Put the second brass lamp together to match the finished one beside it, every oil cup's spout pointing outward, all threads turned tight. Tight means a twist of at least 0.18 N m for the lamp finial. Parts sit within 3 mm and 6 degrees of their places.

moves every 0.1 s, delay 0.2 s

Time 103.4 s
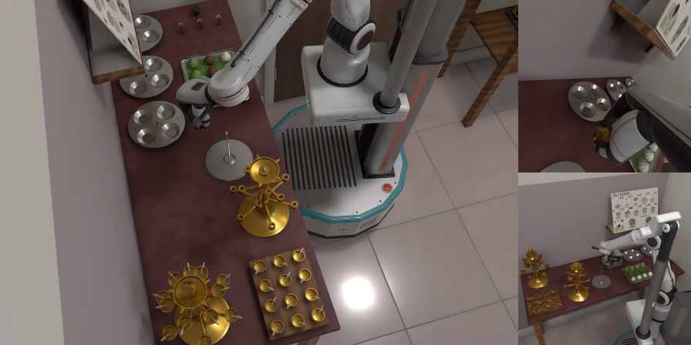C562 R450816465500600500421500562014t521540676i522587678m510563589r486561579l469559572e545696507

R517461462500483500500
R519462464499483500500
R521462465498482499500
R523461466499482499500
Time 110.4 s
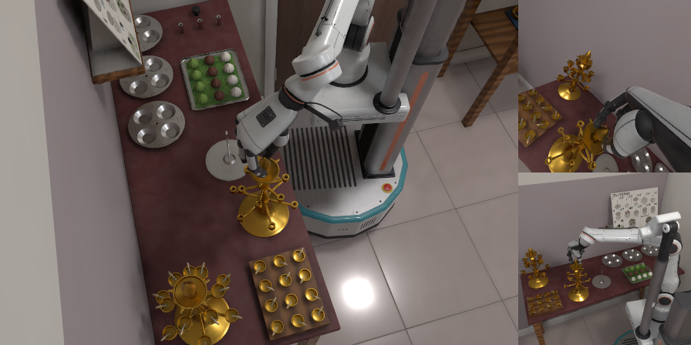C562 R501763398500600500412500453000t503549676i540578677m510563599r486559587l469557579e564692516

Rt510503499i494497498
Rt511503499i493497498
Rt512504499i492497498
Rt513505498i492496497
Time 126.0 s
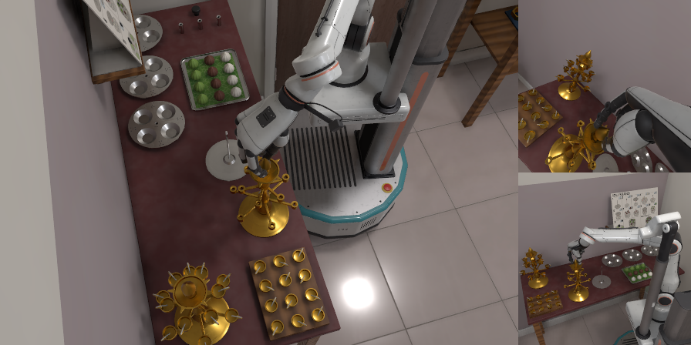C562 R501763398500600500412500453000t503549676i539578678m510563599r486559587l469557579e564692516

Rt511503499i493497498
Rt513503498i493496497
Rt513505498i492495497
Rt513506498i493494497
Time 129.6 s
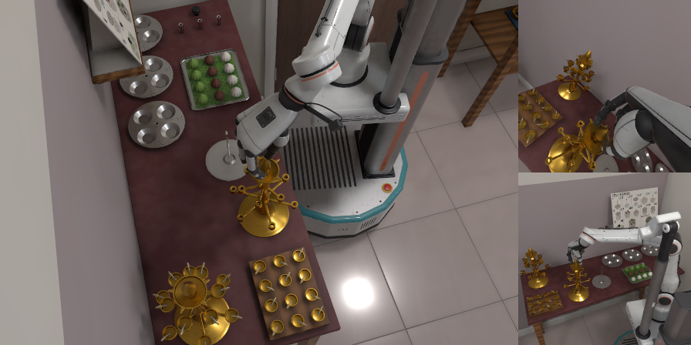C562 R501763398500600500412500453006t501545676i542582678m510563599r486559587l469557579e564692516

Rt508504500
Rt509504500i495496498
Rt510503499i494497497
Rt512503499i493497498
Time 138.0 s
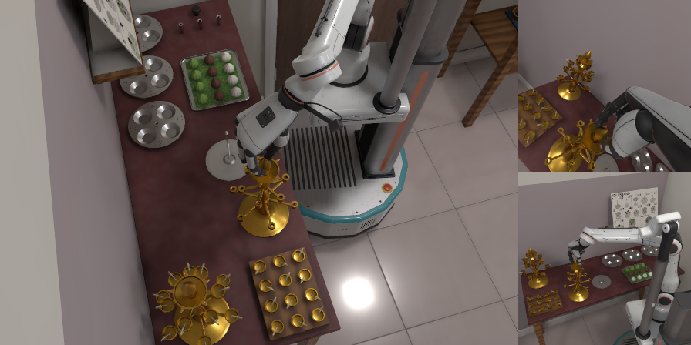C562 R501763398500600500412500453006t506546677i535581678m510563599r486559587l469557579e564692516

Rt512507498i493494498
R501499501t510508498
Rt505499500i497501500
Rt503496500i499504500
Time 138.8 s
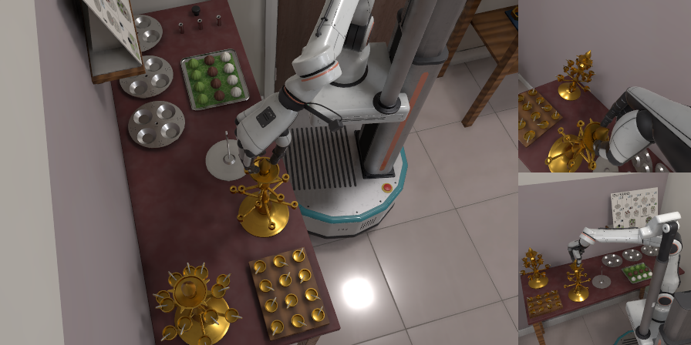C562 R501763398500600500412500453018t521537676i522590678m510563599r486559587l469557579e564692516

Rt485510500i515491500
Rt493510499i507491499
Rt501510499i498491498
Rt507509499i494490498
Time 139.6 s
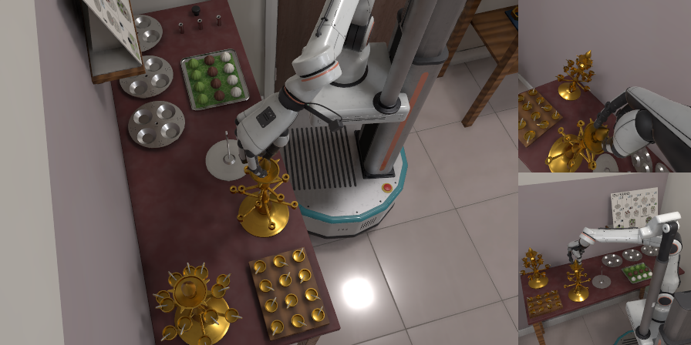C562 R501763398500600500412500453000t503549676i539578678m510563599r486559587l469557579e564692516

Rt512503499i493497497
Rt513504499i492496498
Rt513505499i492495498
Rt512506498i492494498
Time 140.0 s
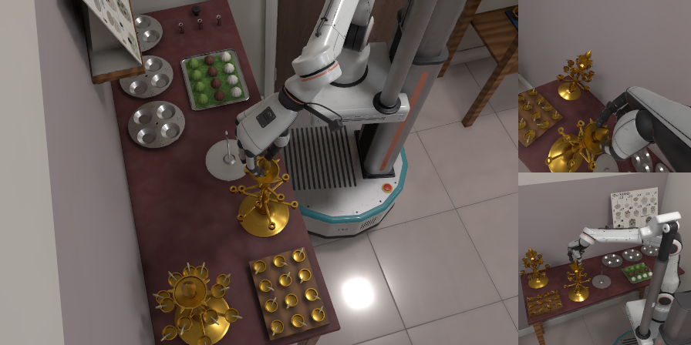C562 R501763398500600500412500453008t508544676i533583678m510563599r486559587l469557579e564692516

Rt511508497i494493497
Rt506499499i496501499
Rt503497500i498503500
Rt502496500i500505500
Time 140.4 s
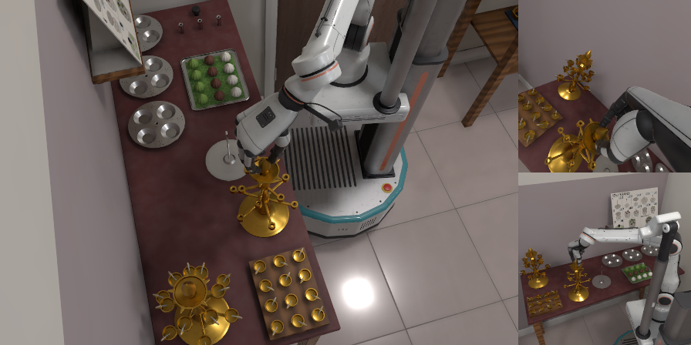C562 R501763398500600500412500453014t519540676i523586678m510563599r486559587l469557579e564692516

Rt498497500i503503500
Rt490500500i510500500
Rt483505500i515495500
Rt482509500i516491500
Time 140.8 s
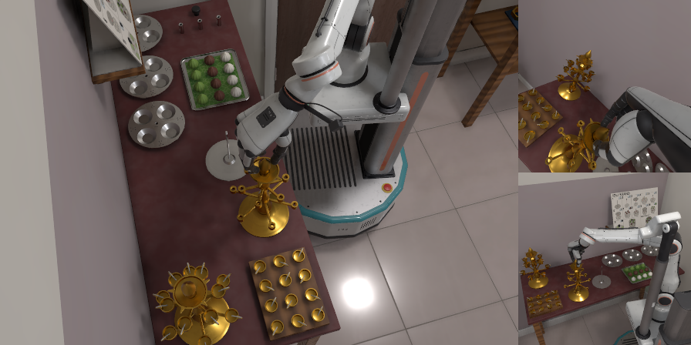C562 R501763398500600500412500453019t521537676i523590678m510563599r486559587l469557579e564692516

Rt489510500i510491500
Rt499510500i502491499
Rt506510499i496491498
Rt508509499i494491497
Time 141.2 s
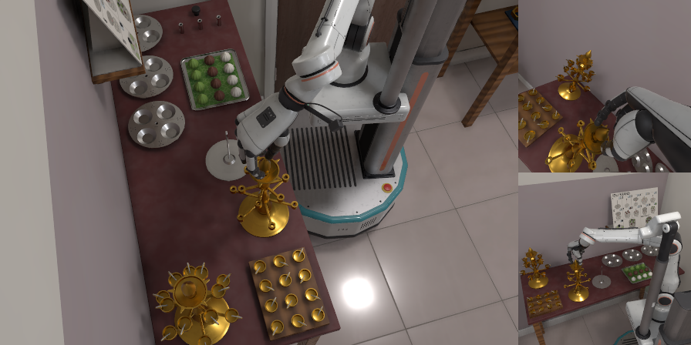C562 R501763398500600500412500453006t500545676i542581678m510563599r486559587l469557579e564692516

Rt508505500i495495499
Rt508504500i495496498
Rt510503500i495496498
Rt511503499i494496498
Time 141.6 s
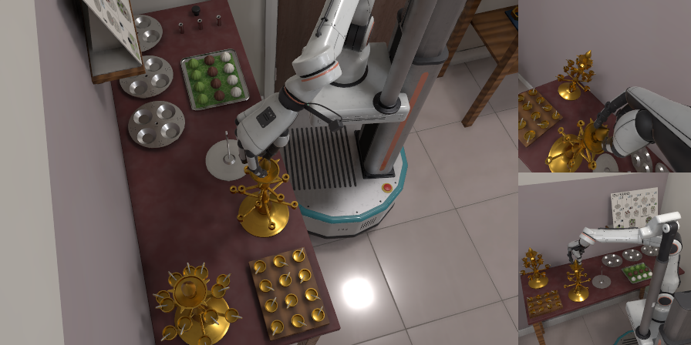C562 R501763398500600500412500453000t503549676i539578678m510563599r486559587l469557579e564692516

Rt512503498i492496497
Rt513504498i492496497
Rt513506498i492495497
Rt512507498i494493498
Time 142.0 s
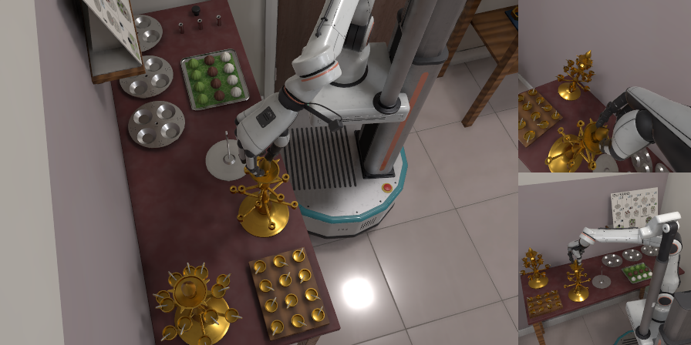C562 R501763398500600500412500453010t510543676i531584678m510563599r486559587l469557579e564692516

Ri496493498
Rt504499500i497502500
Rt502496500i499505500
Rt500496500i501504500
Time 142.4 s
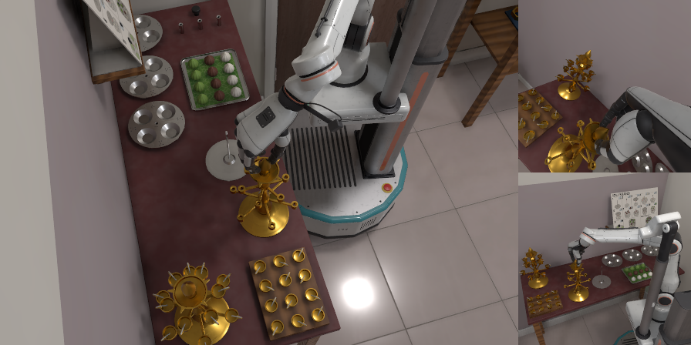C562 R501763398500600500412500453014t519540676i523586678m510563599r486559587l469557579e564692516

Rt494498500i507502500
Rt486503500i514497500
Rt482508500i517492500
Rt486510499i512490499
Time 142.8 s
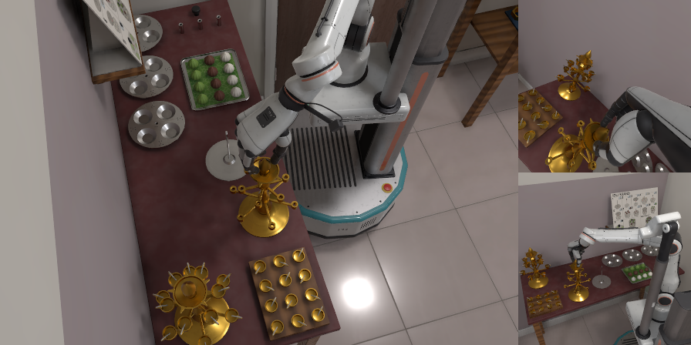C562 R501763398500600500412500453019t517536677i527590678m510563599r486559587l469557579e564692516

Rt494510499i504491499
Rt503509499i497491498
Rt507509500i494491498
Rt508505501i495494499
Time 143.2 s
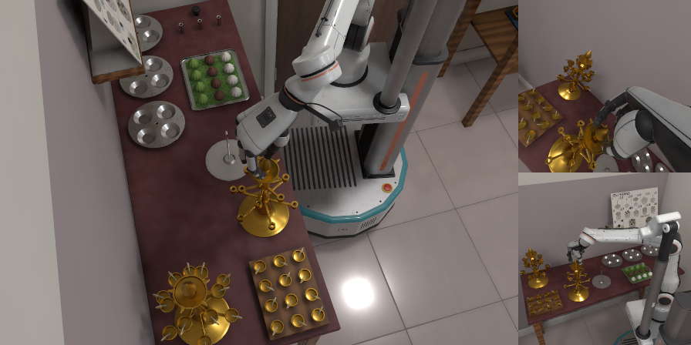C562 R501763398500600500412500453003t501547676i541580677m510563599r486559587l469557579e564692516

Rt508504500
Rt509503500i495496498
Rt511503499i494496497
Rt512503499i493497497
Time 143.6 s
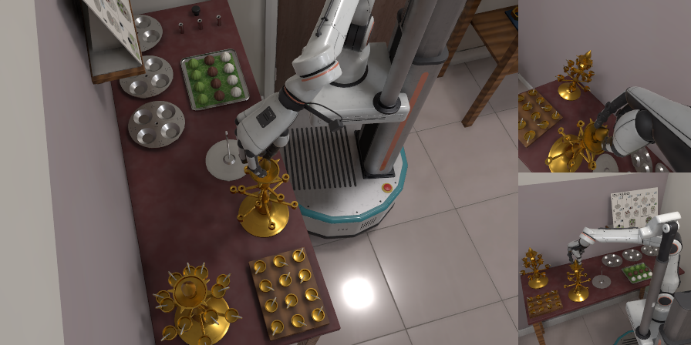C562 R501763398500600500412500453002t503548677i538579678m510563599r486559587l469557579e564692516

Rt513504498i492496497
Rt513505498i492495497
Rt512506498i493494498
Rt510508498i495493498
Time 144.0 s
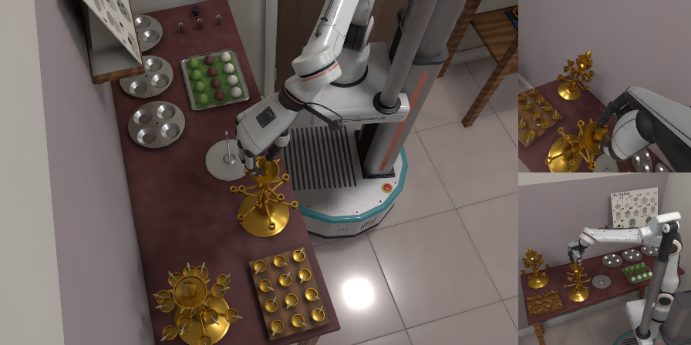C562 R501763398500600500412500453011t512542676i530585678m510563599r486559587l469557579e564692516

Rt505499500i496501500
Rt503497500i498503500
Rt502496500i500505500
Rt497497500i505503500
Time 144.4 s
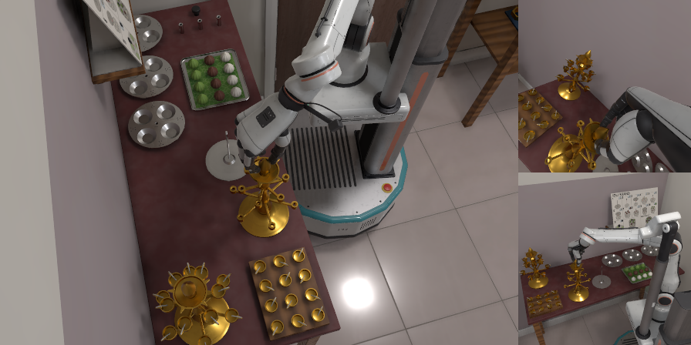C562 R501763398500600500412500453014t519540676i522587678m510563599r486559587l469557579e564692516

Rt488501500i511500500
Rt482506500i516494500
Rt483510500i515491500
Rt491509499i508491499
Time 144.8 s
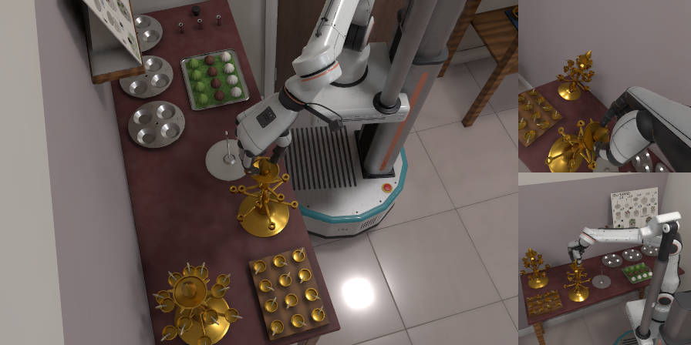C562 R501763398500600500412500453018t513537677i530590678m510563599r486559587l469557579e564692516

Rt501509499i500491498
Rt507509499i495490498
Rt508508499i495491498
Rt508505500i496495499
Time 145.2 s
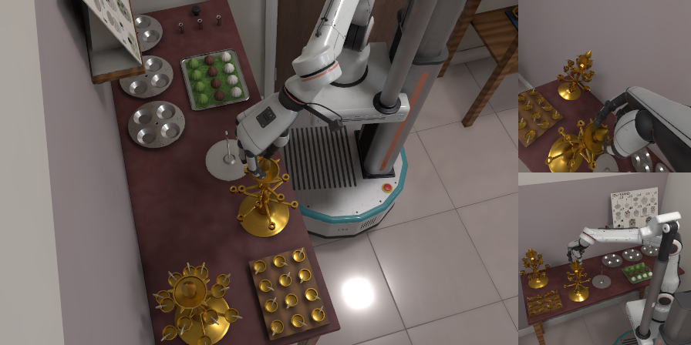C562 R501763398500600500412500453003t501547676i541580677m510563599r486559587l469557579e564692516

Rt508504500i495496498
Rt510503500i494497498
Rt511503499i493497498
Rt512503499i492496498
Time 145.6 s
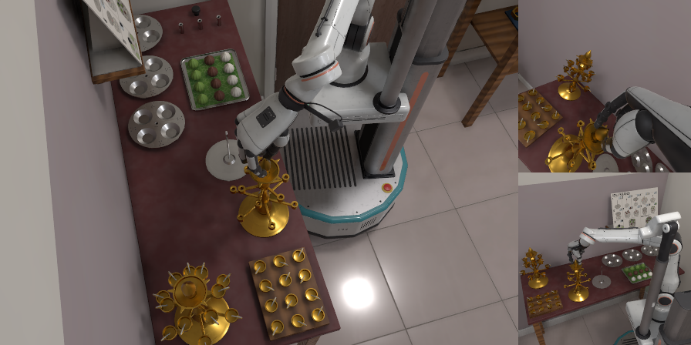C562 R501763398500600500412500453003t504547676i537580678m510563599r486559587l469557579e564692516

Rt513504498i492495497
Rt513506498i493494497
Rt512508498i494493497
hold
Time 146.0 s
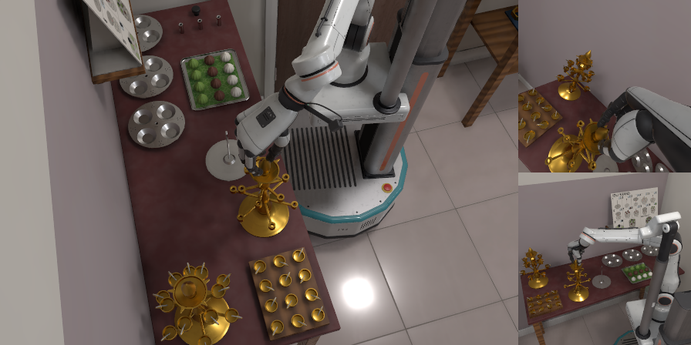C562 R501763398500600500412500453011t512542676i529585678m510563599r486559587l469557579e564692516

Rt504498500i498503500
Rt502495500i500505500
Rt499496500i502504500
Rt492499500i508501500
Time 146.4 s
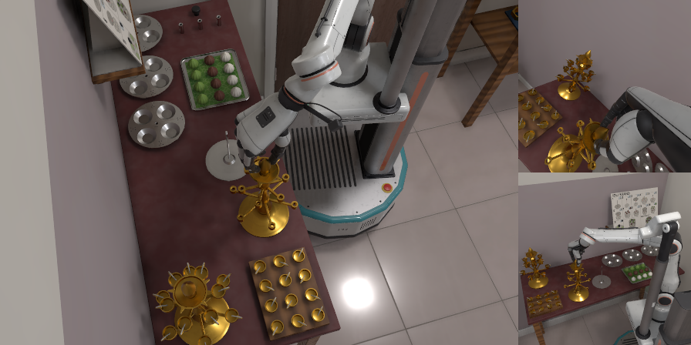C562 R501763399500600500412500453014t520540677i522587678m510563599r486559587l469557579e564692516

Rt484504500i514496500
Rt482509500i516492500
Rt487510500i511491500
Rt497510499i503491499
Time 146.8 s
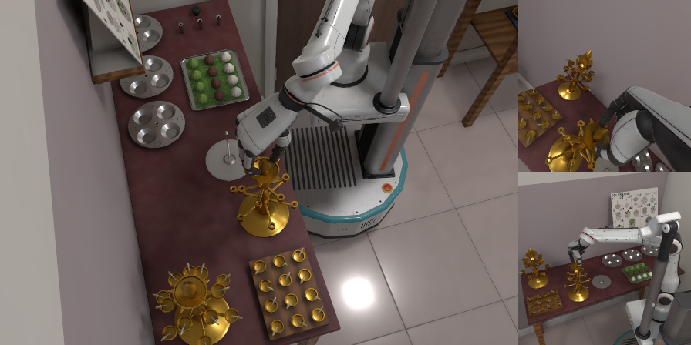C562 R501763398500600500412500453016t509538677i534588678m510563599r486559587l469557579e564692516

Rt505510499i497491498
Rt508509499i494491498
Rt508505500i495494499
Rt508503500i495495498
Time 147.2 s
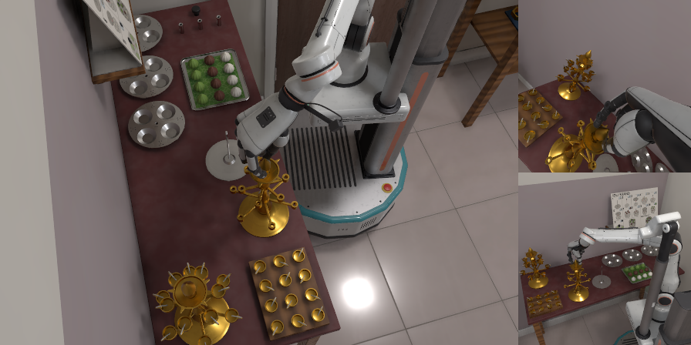C562 R501763398500600500412500453001t502549676i540578677m510563599r486559587l469557579e564692516

Rt509503500i495496498
Rt510503499i494496497
Rt512503498i493496497
Rt513504498i492496497
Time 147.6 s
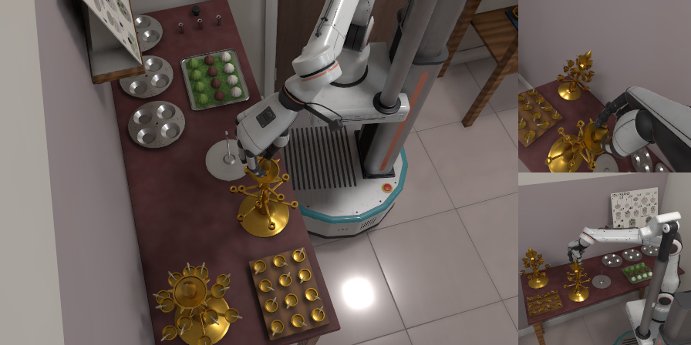C562 R501763398500600500412500453004t505547677i537580678m510563599r486559587l469557579e564692516

Rt513505498i492495497
Rt512507498i493494498
Rt510508498
Rt505499500i497501500
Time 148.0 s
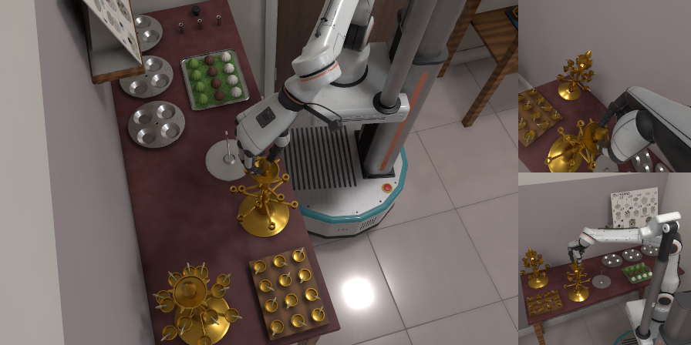C562 R501763398500600500412500453013t515541676i526586678m510563599r486559587l469557579e564692516

Rt502496500i499504500
Rt501496500i500505500
Rt495498500i506503500
Rt487502500i512498500
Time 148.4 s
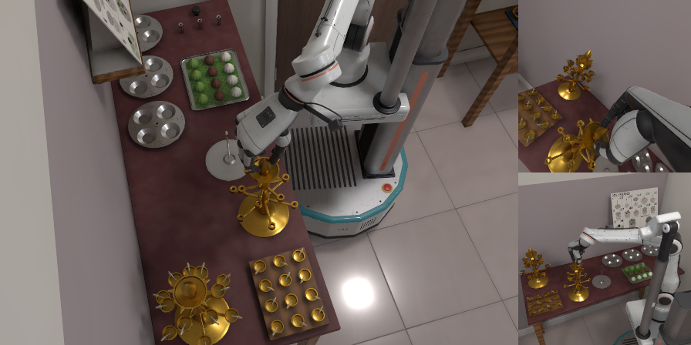C562 R501763398500600500412500453017t521538676i522589678m510563599r486559587l469557579e564692516

Rt482507500i517493500
Rt484510500i514491500
Rt493510499i506491499
Rt502510499i499491498
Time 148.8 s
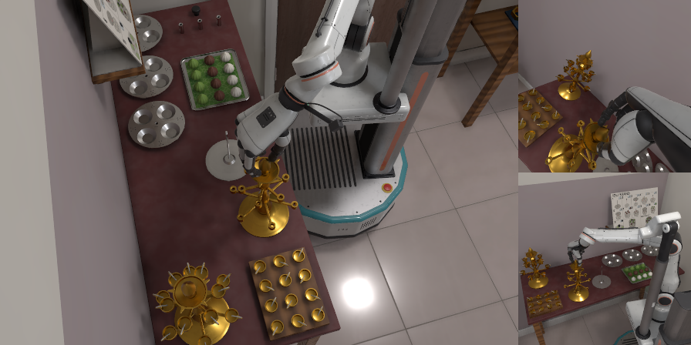C562 R501763398500600500412500453013t505540677i538586678m510563599r486559587l469557579e564692516

Rt508509499i495490498
R500500501t509505500i495493499
Ri495495499
Rt509503500i495496498
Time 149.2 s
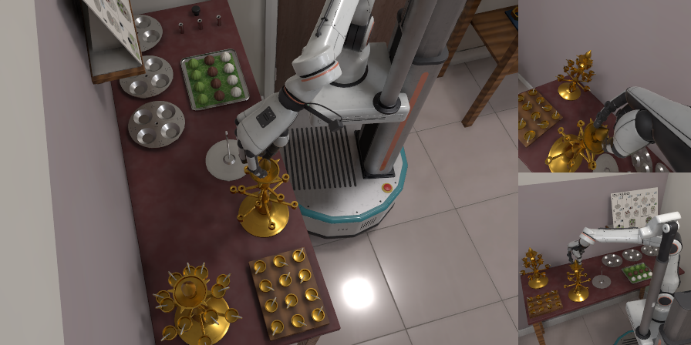C562 R501763398500600500412500453000t503549676i540578677m510563599r486559587l469557579e564692516

Rt510503499i494497497
Rt511503499i493497497
Rt513504499i492496498
Rt513505499i492495498
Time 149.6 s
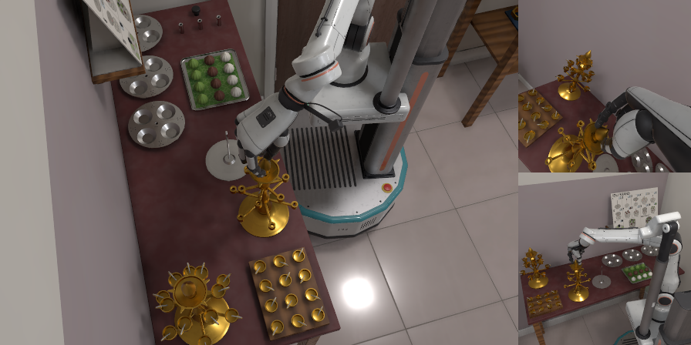C562 R501763398500600500412500453005t505546676i536580678m510563599r486559587l469557579e564692516

Rt513506498i493494498
Rt512508498i495493498
Rt506500500i496501500
Rt503497500i498503500
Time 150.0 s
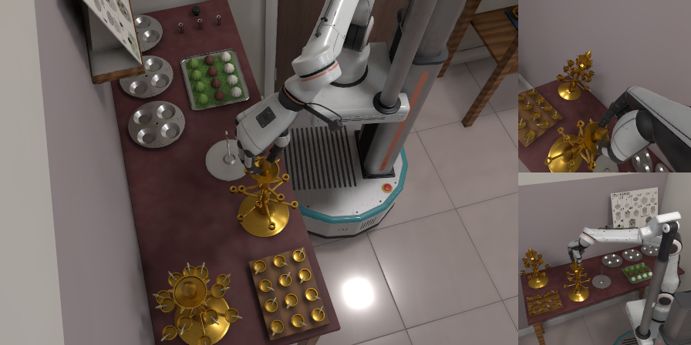C562 R501763398500600500412500453013t516540677i525586678m510563599r486559587l469557579e564692516

Rt502496499i500505499
Rt498497499i503503499
Rt491500500i510501500
Rt483505500i515495500
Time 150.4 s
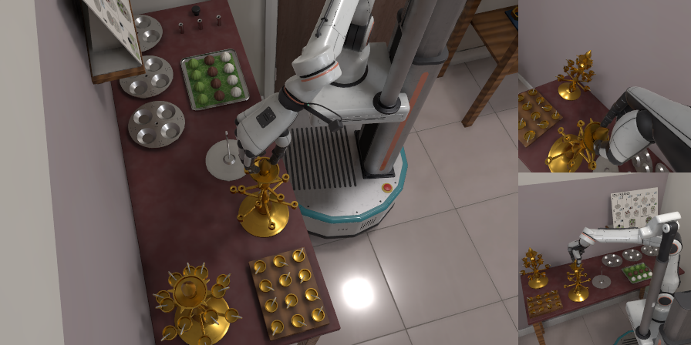C562 R501764398500600500412500453018t521537676i522589678m510563599r486559587l469557579e564692516

Rt482509500i516491500
Rt489510500i510491500
Rt499509500i502491499
Rt506510499i496491498
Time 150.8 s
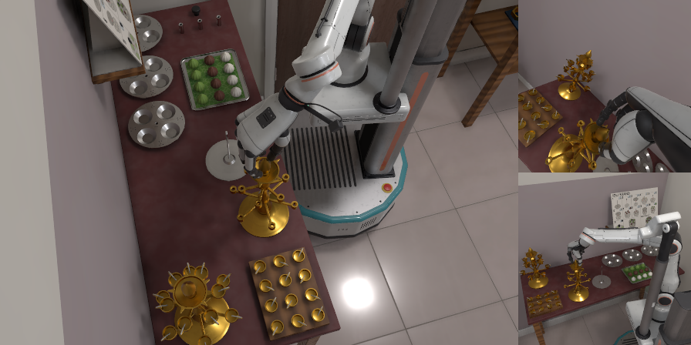C562 R501763398500600500412500453010t502542676i540584678m510563599r486559587l469557579e564692516

Rt508509499i494491498
Rt508505500i495495499
Rt508504500i495496498
Rt510503500i495497498
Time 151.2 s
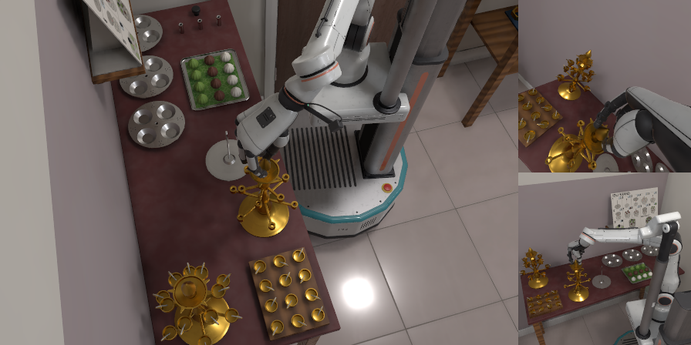C562 R501763398500600500412500453000t503549676i539578677m510563599r486559587l469557579e564692516

Rt511503499i494497498
Rt512504499i492497498
Rt513504498i492496497
Rt513506498i492495497
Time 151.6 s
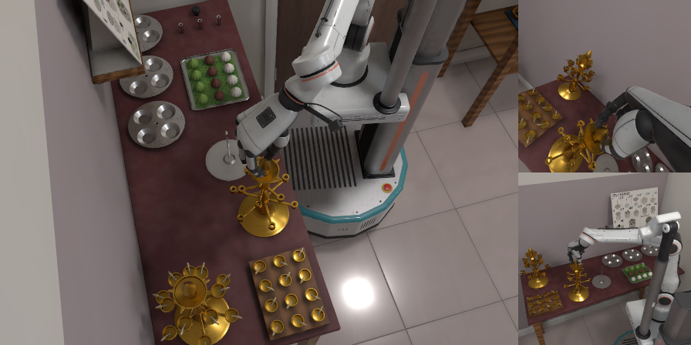C562 R501763398500600500412500453006t507545677i535581678m510563599r486559587l469557579e564692516

Rt512507498i494493498
Rt510508498i496493498
Rt505499500i497502500
Rt503496500i499505500
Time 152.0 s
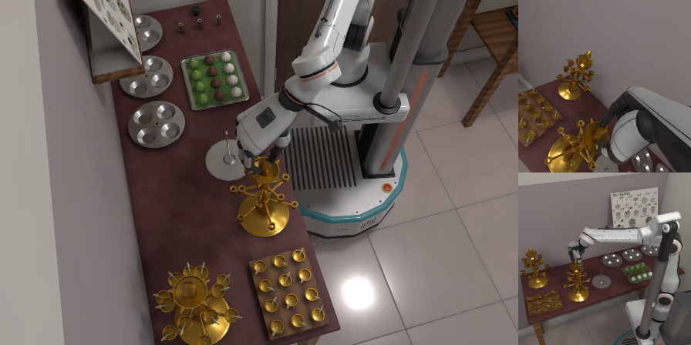C562 R501764398500600500412500453013t517540677i524586678m510563599r486559587l469557579e564692516

Rt501496500i501505500
Rt494498500i507502500
Rt486503500i514497500
Rt482508500i517492500
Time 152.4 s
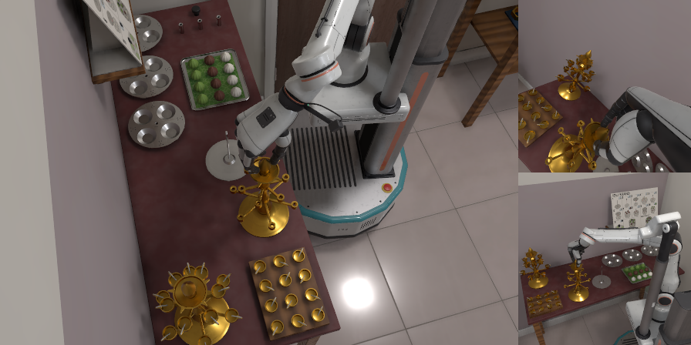C562 R501763398500600500412500453019t520537677i523590678m510563599r486559587l469557579e564692516

Rt486510499i512490499
Rt495510499i505491499
Rt503509499i497491498
Rt507509499i494491498
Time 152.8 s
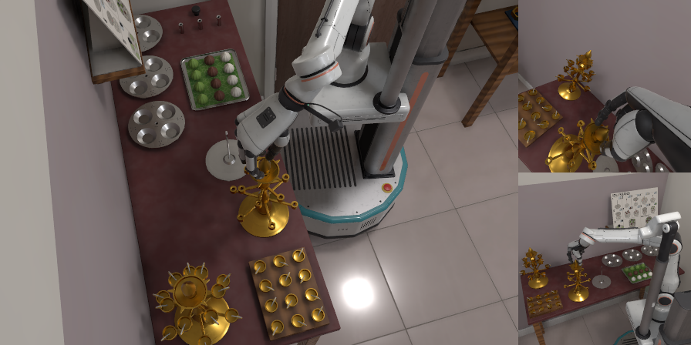C562 R501763398500600500412500453007t501545676i541582678m510563599r486559587l469557579e564692516

Rt508505500i495494499
Rt508504500i496495499
Rt509503500i495496498
Rt511503500i494497498
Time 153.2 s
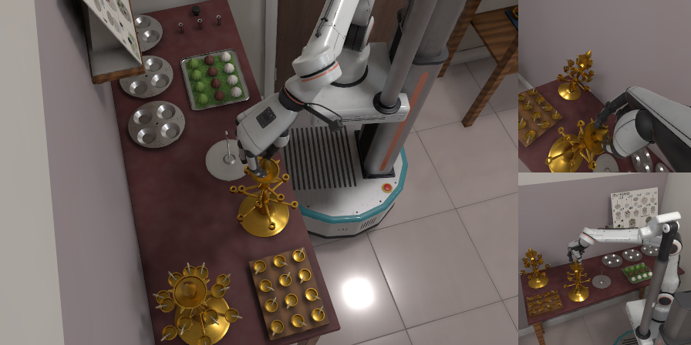C562 R501763398500600500412500453000t503549676i539578678m510563599r486559587l469557579e564692516

Rt512503499i493497497
Rt514504499i492497498
Rt514504498i492496497
Rt514506499i492495498
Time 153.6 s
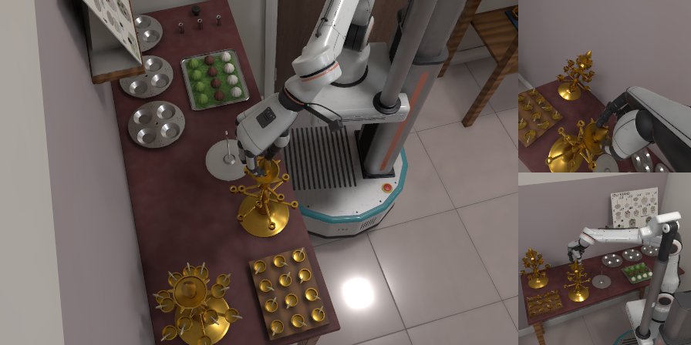C562 R501763398500600500412500453006t506545676i534582678m510563599r486559587l469557579e564692516

Rt513507498
Rt508507498
Rt507502499i499497499
Rt505496500i499503500
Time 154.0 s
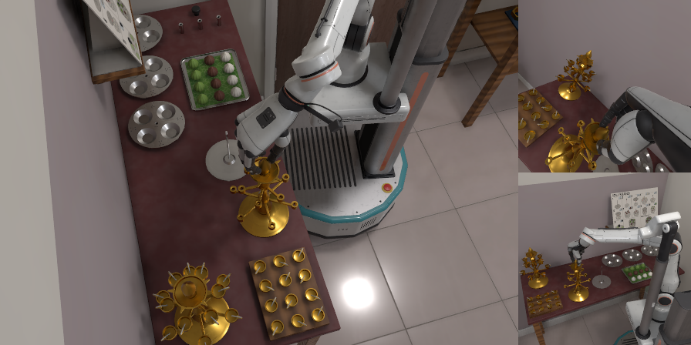C562 R501764398500600500412500453013t515541676i524586678m510563599r486559587l469557579e564692516

Rt504495501i499505500
hold
Rt501498500
hold
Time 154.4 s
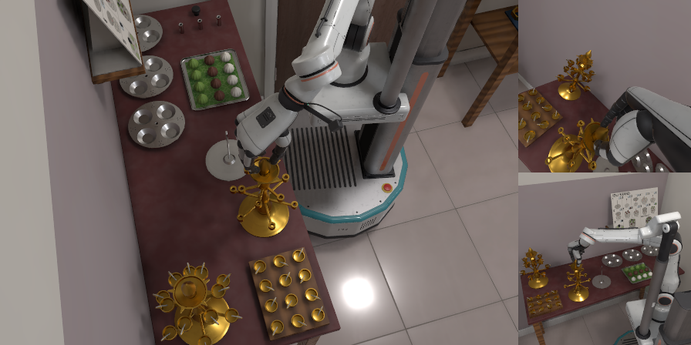C562 R501763398500600500412500453017t520538676i522589678m510563599r486559587l469557579e564692516

hold
Rt500501500i500501500m500500501
Rt500503500i499503500m499499505r500498504l500500502
Rm499498506r500497505
Rt500501500m499499505r499499506l501498505
R501500502t500501500i500498500m500500502r499500503
